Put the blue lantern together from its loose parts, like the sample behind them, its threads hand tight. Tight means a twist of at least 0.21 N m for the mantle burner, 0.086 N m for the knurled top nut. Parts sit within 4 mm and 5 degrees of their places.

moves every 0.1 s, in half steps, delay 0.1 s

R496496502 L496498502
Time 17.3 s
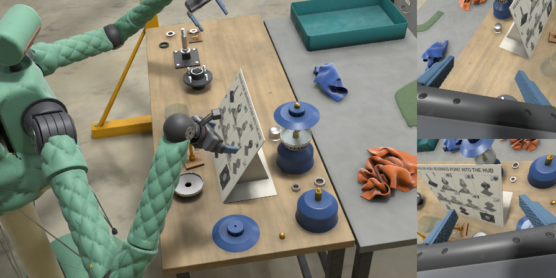C541 R490768557554565553556519420110e405824463 L485762727553566447416531455110e362804788

R493496504500496500500
R486498507497492499500
R472512516496484500500 L496496500
R462530526494474501460
R455546531494466501500
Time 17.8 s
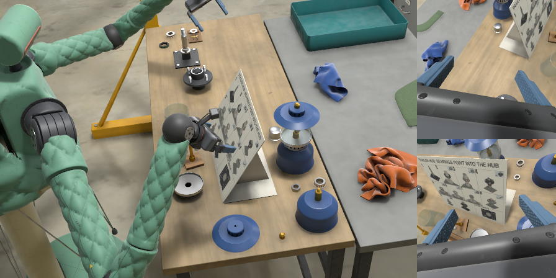C541 R487770560549567556563517424100e405825464 L485762727553566447416531455110e362804788

R453554532491462500500
R453558530491462500500
R453558528491464500500
R453560528493464499500
R455558527492462497500
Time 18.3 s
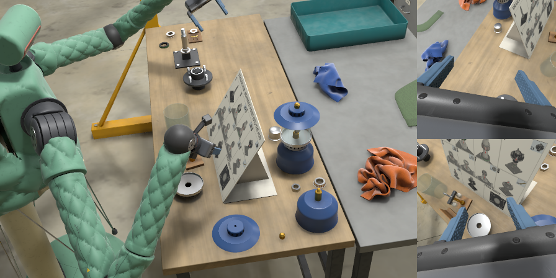C541 R475786567530571564584512447070e399834466 L485762727553566447416531455110e362804788

R455558527492462497500e480514501
R457558526492464497500
R457560526492464497500
R459560525493462495500
R458562523493462495500
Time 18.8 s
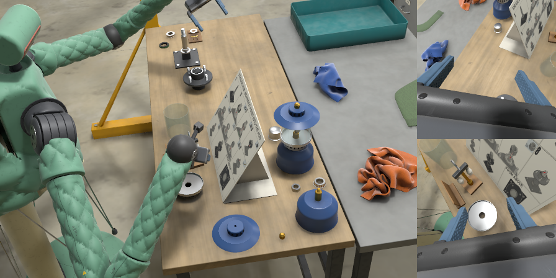C541 R465802574510575565597507478070e393840467 L484762727553566447416531455110e362804788

R460560522493464495500
R460560522493464495500
R463558521493464495500
R471548514496472496500
R479534508496480497500
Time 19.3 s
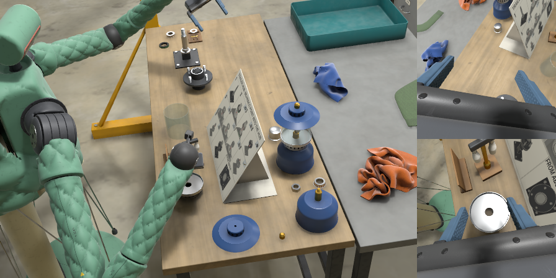C541 R455819579493579561599501510070e388844468 L484762727553566447416531455110e362804788

R488518504499488498500
hold
hold
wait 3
R496494502
R494494501
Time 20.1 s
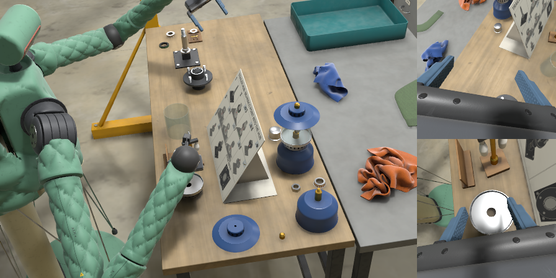C541 R453823580489579560598500517070e386845468 L484762727553566447416531455110e362804788

hold
hold
R498496501
hold
R498500501
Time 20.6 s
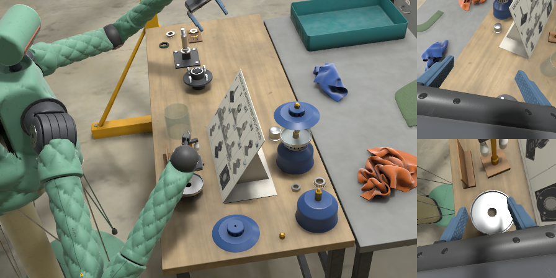C541 R453822580489579560598500517070e386845468 L484762727553566447416531455110e362804788

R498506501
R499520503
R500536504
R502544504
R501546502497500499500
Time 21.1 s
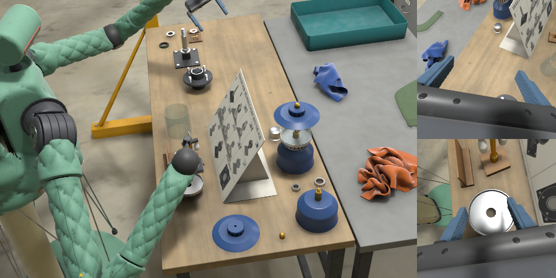C541 R454827580489579560598500517070e384846468 L484762727553566447416531455110e362804788

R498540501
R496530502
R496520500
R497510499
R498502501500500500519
